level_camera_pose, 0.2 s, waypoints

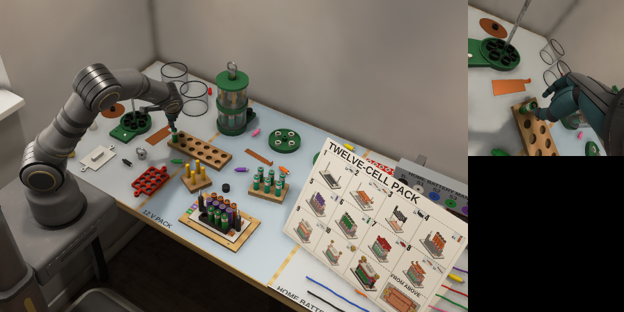R -187 1112 1309, -1 100 0, 8 0 100, 15, tips 13 20 104, 13 59 105, 5 36 62. Base. Camera 2029, 0 69 72, 100 0 0
R453778577499600500508500600015t500500500i500500500m500500500 B500500500

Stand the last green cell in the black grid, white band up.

R453780577500600500508500600015
